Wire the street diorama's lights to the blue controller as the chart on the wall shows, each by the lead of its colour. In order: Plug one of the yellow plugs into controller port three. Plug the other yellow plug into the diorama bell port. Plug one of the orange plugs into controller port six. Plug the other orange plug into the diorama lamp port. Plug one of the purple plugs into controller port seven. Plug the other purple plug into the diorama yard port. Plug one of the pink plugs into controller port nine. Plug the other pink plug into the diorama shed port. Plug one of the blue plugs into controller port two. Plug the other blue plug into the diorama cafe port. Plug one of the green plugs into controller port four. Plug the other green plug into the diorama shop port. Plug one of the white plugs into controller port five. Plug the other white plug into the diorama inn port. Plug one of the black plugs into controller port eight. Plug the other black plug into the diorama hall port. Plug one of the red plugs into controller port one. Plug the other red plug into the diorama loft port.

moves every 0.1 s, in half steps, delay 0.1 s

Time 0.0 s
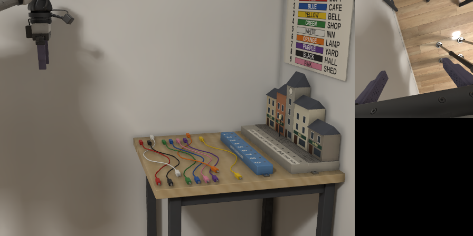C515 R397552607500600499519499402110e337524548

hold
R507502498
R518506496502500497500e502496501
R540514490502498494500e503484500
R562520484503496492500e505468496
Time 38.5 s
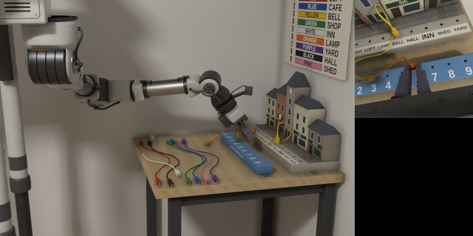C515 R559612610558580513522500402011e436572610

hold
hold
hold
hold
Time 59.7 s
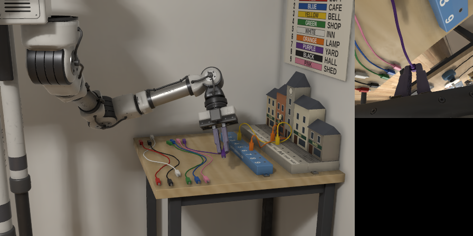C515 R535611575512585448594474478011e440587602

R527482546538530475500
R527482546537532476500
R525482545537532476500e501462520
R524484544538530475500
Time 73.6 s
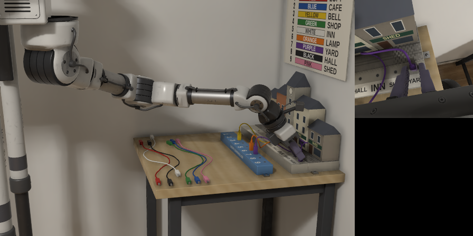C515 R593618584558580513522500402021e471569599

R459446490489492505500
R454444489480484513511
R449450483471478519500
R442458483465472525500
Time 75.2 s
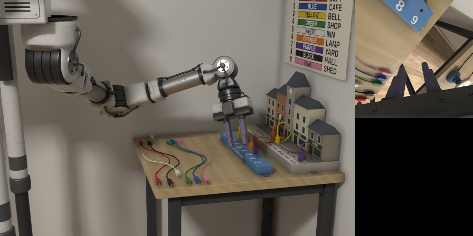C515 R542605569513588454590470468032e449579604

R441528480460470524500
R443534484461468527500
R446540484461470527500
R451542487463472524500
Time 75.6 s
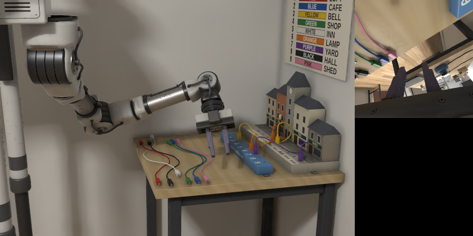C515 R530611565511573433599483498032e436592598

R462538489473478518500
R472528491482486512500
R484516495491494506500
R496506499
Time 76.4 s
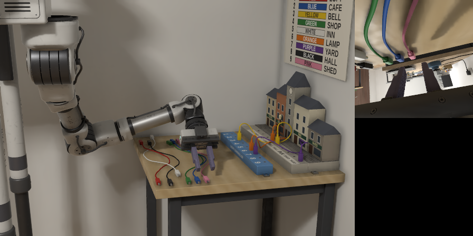C515 R520620562514559420599500517032e426603589

R502522497503496499500
R503522499504496501500
R501522498
R500520500
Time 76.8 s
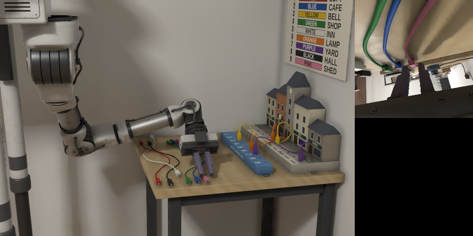C515 R521625562516561422598500520019e425604588

R499512502
hold
R500502500
R500502500500500500481
hold
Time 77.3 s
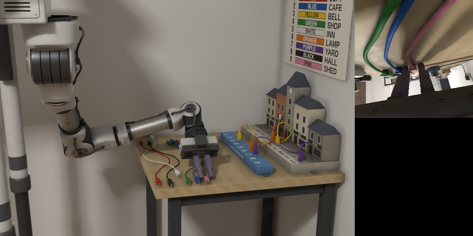C515 R521627562516561422598500520018e424605587

hold
hold
hold
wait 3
R503478499507504497500
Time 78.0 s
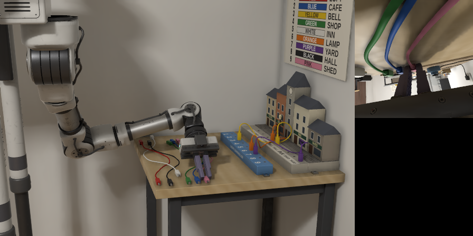C515 R521627562516561422598500520011e424605587

R506452502514510493500
R514442507524520485500
R523448513531528478500
R533458519537532476500
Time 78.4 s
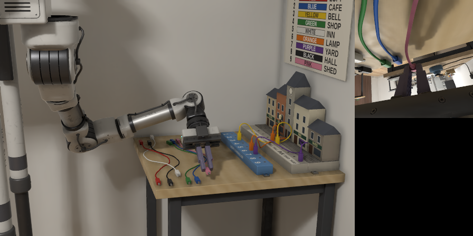C515 R522619563514567428599492512011e427601592

R540466526538532475500
R543474529538532475500e540444538
R543478529538530475500
R545482527538530475500
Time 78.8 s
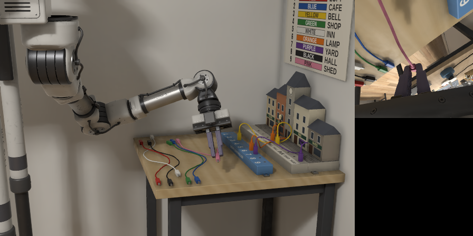C515 R530611568512583445595475484011e437589601

R545482527538532475500
R543482526537532476500
R541482525537530476500
R540484526538530475500
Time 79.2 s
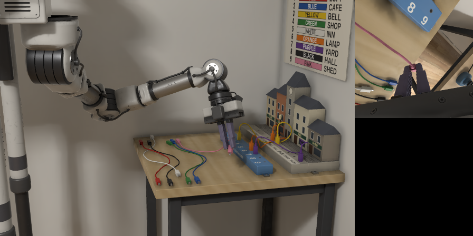C515 R540607574518592466582467454011e444580605

R541484525538530475500e512466515
R541486522538532475500
R542488520540532476500
R544494517538530475500
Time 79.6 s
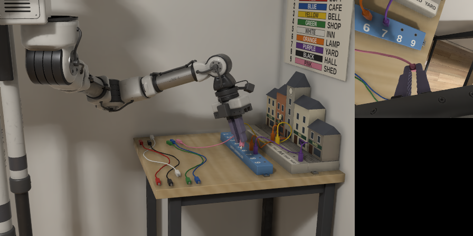C515 R549604579530594487562470427011e447573608

R544498512538530475500
R545504508537532476500
R546510506537530476500e502494501
R543522504533526479500e498502499
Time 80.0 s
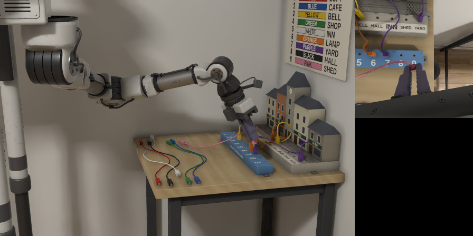C515 R558604582546589504538484409011e448571608

R537530503527522482500e498510496
R522536503517514489500
R509534501
R502522501
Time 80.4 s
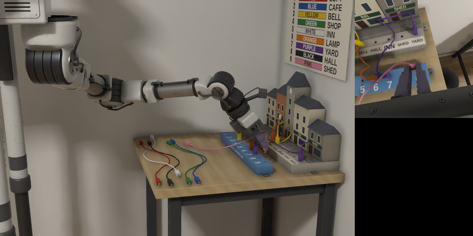C515 R566610582559580512521499402011e448572608

hold
hold
hold
R497508498
R494516494
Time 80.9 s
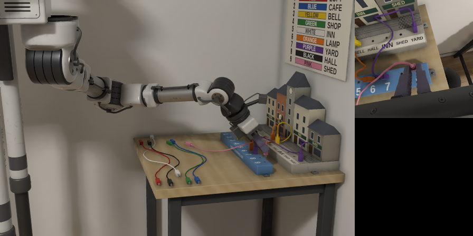C515 R566612583559580513521500402011e447574607

R496520495
R498520499
R499520502
R500520500
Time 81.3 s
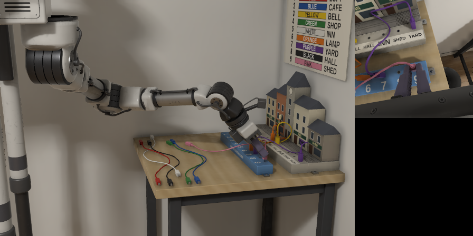C515 R565616582559580513521500402011e447576606

R500524500
R502528501
R502526501
hold
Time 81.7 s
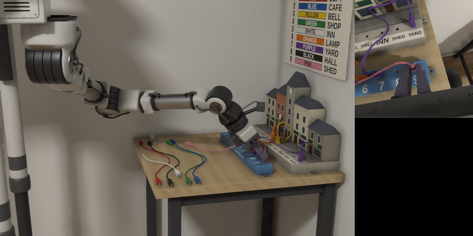C515 R565618582560579513521499402011e446578606

hold
R500512500
R500504500499500504510e505492503
R500502500e504490505
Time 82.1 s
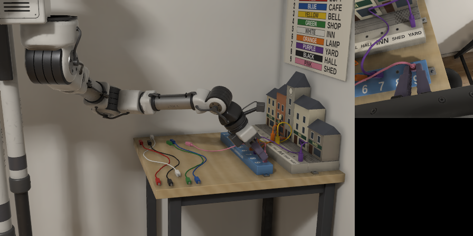C515 R565618582560579513521499402011e446578606

hold
hold
hold
R500498500
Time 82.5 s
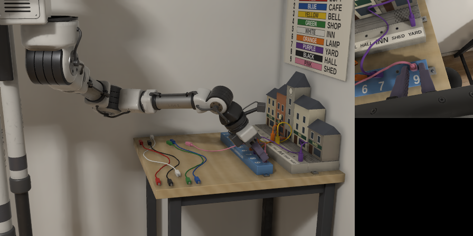C515 R565619582559580512521500402021e446577606

R497494501
R485478497
R468460494
R454446496505506511500
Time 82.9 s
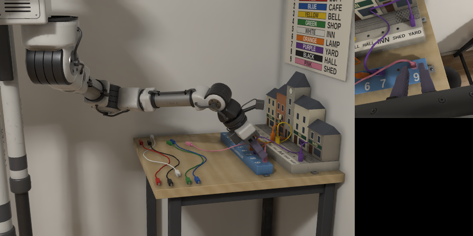C515 R563615581559580512521500402021e445577607

R447444501509514523511e496434528
R442454519513520535500
R440470540516524541500
R444488556517526543500
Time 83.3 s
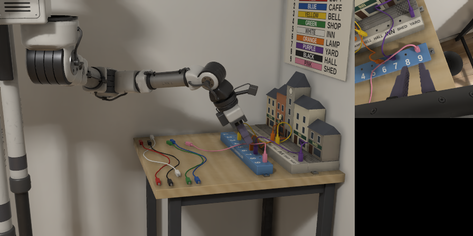C515 R551605584545588513510510401021e443565612

R450502565517526543500
R452510569517524543500
R455510569517524543500e513448506
R455510569517526543500e517448504
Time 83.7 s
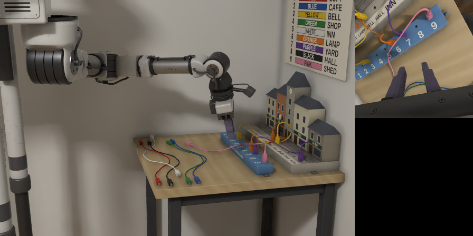C515 R541605598519596519486522404032e443552615

R455510569517526543500e519456500
R455510569517524543500e520460499
R455510569517524543500
R456510567517526543500
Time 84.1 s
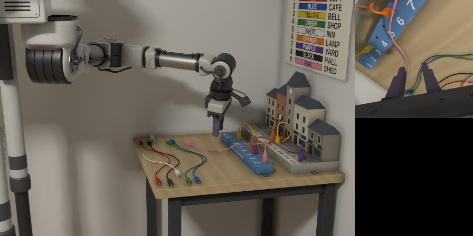C515 R531607613493595530460525412032e447542615

R456510567519526541500
R458510568519524541500
R459512566517524543500
R460518565517526543500e524480492
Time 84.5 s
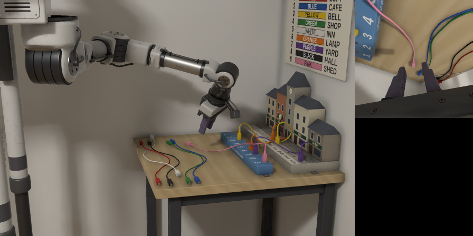C515 R522609628472585545437520425032e451537615

R462526561519526541500
R465534556519524541500
R468540548516522537500
R477538535511518527500
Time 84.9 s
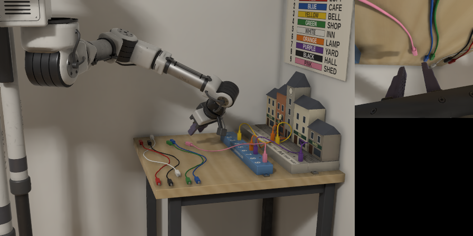C515 R514615641459567562420506440032e456536613

R486528522506510516500
R492514512504504508500
hold
hold
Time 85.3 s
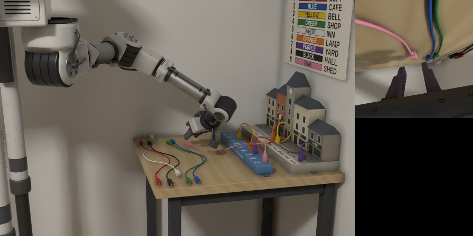C515 R511620646456559568416500446032e459539612

hold
R497510498498496499487
R495520497497490498500
R495524497497488498500
R498522499498488499500
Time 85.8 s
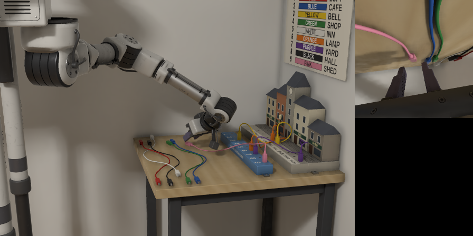C515 R510622645455560566418500443032e459541612

R500520500
R500520500
R499512502
hold
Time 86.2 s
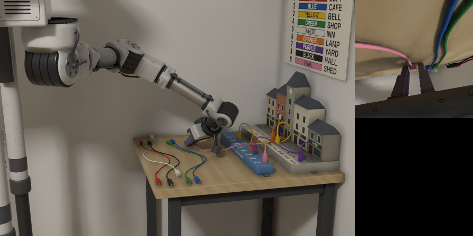C515 R510626645451560563421500439019e461545611

hold
R500504500498500499481
hold
hold
hold
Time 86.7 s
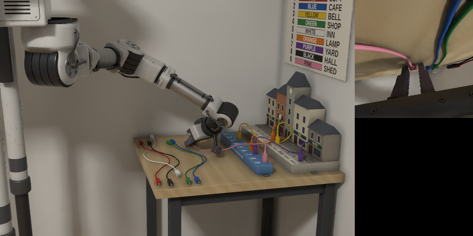C515 R510626645451561563421500439019e461545611

R501504503500500500500
hold
hold
hold
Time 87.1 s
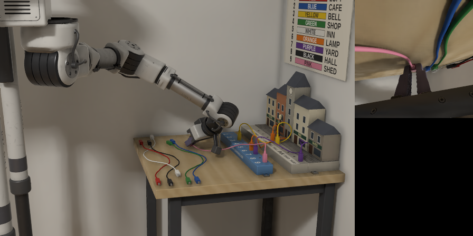C515 R510626645451560563421500438011e461545611

R503472499499498494500
R508438496496494488500
R527418477491488477500e482452510
R549420455489482469500
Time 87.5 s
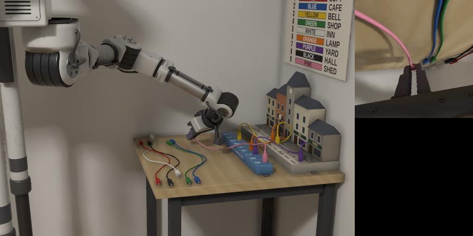C515 R511618644453565560423504436011e458541612

R566430443489480466500
R572442437487480465500e517468492
R573446433487480465500e522456488
R573446433487480465500e519466489
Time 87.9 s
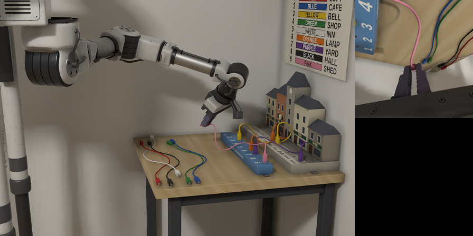C515 R525604631464581547436515425011e459534612

R573446433485480464500e514486493
R572448435485480464500e514490493
R570448434488480463500
R572446435488480463500
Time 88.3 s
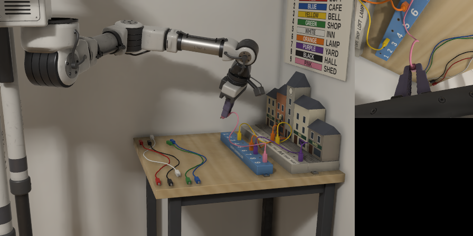C515 R541592617481592534453522414011e463529609

R573448436487480465500
R574452438487480465500
R581458446488480463500e522498488
R588462457486480462500
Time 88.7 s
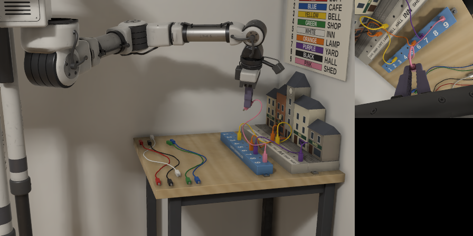C515 R557581603502597524473524407011e467528607

R595468464486480462500
R598476471488480463500
R601486478488480463500
R596504484488480463500
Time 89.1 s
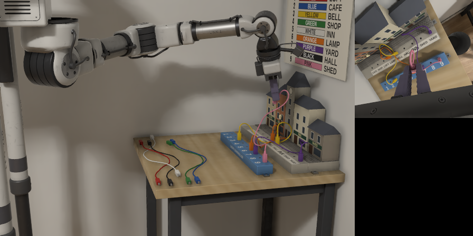C515 R577575595525595517494519402011e474530603

R571544494488480463500
R544582502488480463500
R518606509486480462500e455590525
R504612508488482463500e446588524
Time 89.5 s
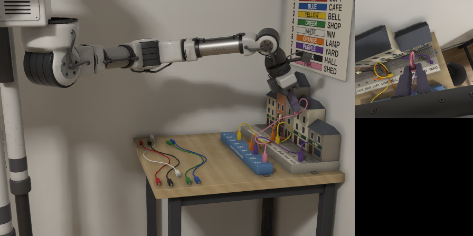C515 R591586594547587513513508401011e476541602

R498608503492488476500
R499600502496494488500
R500576500
R499550502
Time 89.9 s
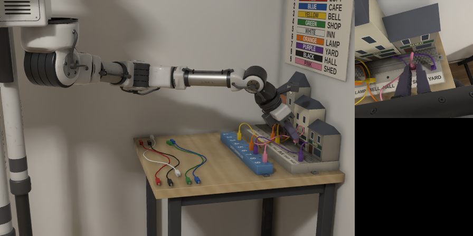C515 R591608595559580513521500402011e468558605

R499522502
hold
hold
R497506498
R497512498
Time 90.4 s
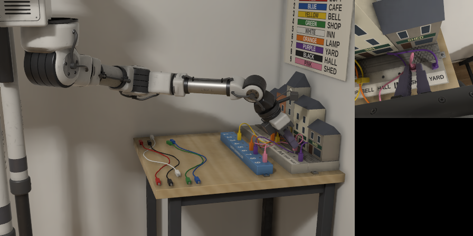C515 R591613595559580513522501402011e468562604

R497518498e498504496
R498520499e498504496
R500520500e501506496
R500520500e499510497
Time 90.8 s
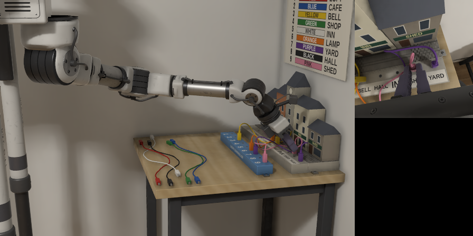C515 R590616594559580513521501402011e467563603

R500524500e501510496
R502530501e501510496
R502528501
hold
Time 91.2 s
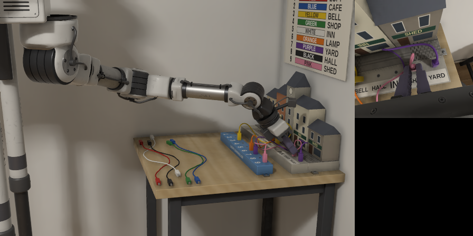C515 R590618594560579513521501402011e467565603

hold
R500510500
R500502500498498503510
R500500500
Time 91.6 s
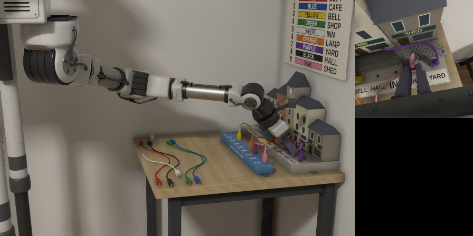C515 R590618594559579513521501402011e467565603

hold
hold
hold
hold
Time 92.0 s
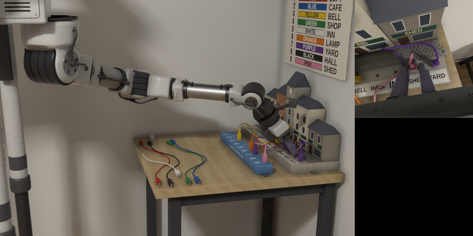C515 R590618594559580513522500402021e467564603

R497496501
R482476495
R462450492503502502500
R441432488508510513500e471450529
R423428486513520528511
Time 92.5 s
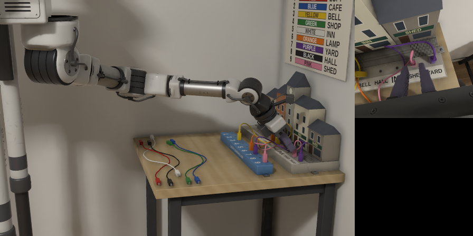C515 R587613593558580514522501402021e464563605

R407444482518526538500
R397464482520528542500e480432520
R392484501520528542500e473438518
R392498522520528542500e467448517
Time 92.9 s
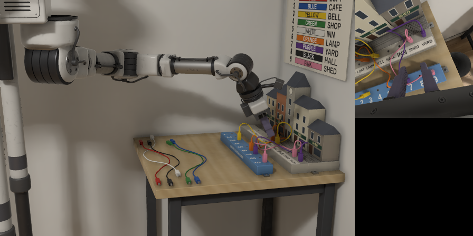C515 R568601590541590516503516401032e459548611

R402508548520530542500e467456514
R412514569522530543500e473458511
R417516579521528545500e476462508
R420516582519528544500e482466505
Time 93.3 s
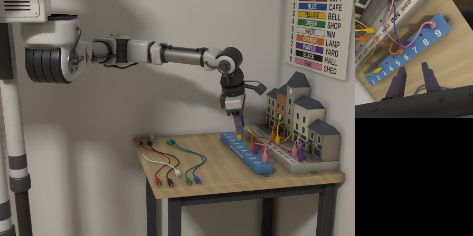C515 R547601600517595524476528407032e452538614

R422514583520528542500e483466503
R421518580521528540500e484468502
R422516578521528540500
R424512579521528540500
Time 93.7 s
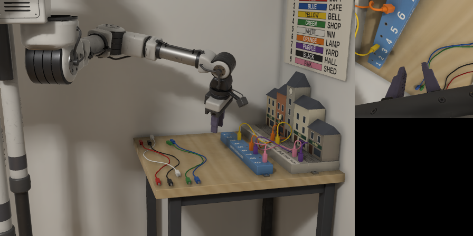C515 R530605617494592538448529420032e447531615

R424514579521528540500
R425518578520528542500
R425522578520526542500e493482500
R429526575521526540500e498484499
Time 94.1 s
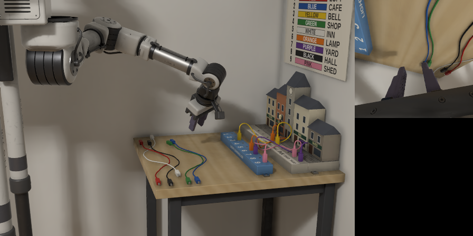C515 R513608634477581554425521438032e444527616

R437538566521526538500
R447548556519526534500
R462544540512518525500
R476532525507510514500
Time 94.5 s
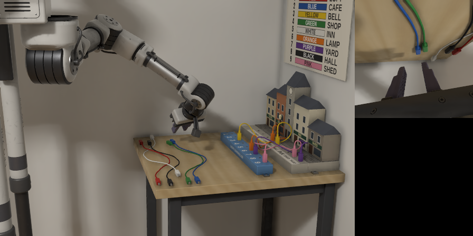C515 R499616649469564570410505456032e444527616

R491516511
hold
R501500498500500500500
hold
hold
